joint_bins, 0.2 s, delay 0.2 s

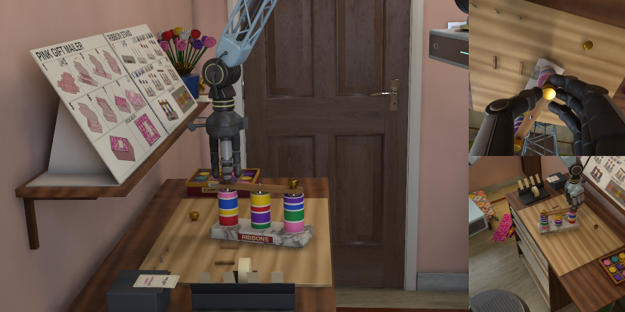R joints -15 63 -22 93 -141 -32 -120, 762 -12 191, 0 0 -100, 0 -100 0, 23, tips 0 -20 174, 30 15 174, 0 26 178, -30 14 175. Torso joints 859. Camera 800 1702 680, -3 -97 -25, -100 5 -4

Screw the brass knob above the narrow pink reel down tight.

118 133 113 127 148 119 188 13 128 127 129 128 128 128 128 128 128 128 128 129 128
